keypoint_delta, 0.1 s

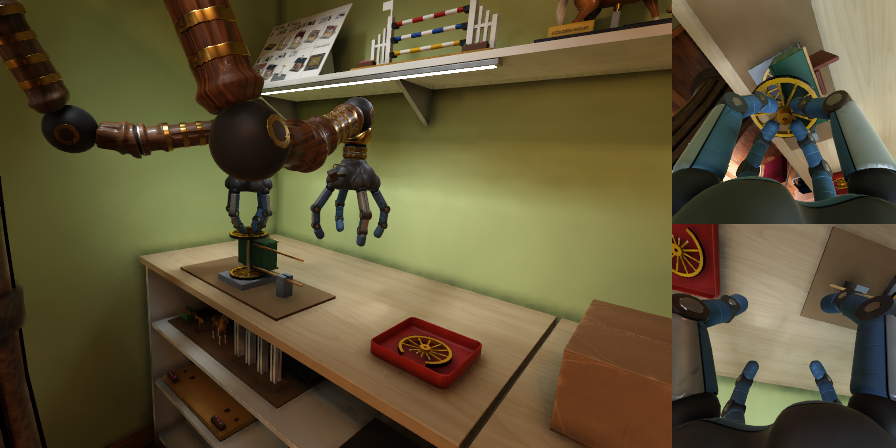R 45 189 882, 0 100 0, -30 0 95, 131, tips 0 -75 179, 76 1 179, 0 76 179, -75 0 179. L -247 223 1037, -1 100 -1, 41 1 91, 31, tips 0 26 178, 25 0 178, 0 -25 178, -26 1 178. Base. Camera 1185, 1 19 98, 100 -5 0

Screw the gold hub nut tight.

R500500500501500496499500504t500500500i500500500m500501500r500500500 L500500499490499510510500494t500501500i502500501m500498501r499500500 B500500500
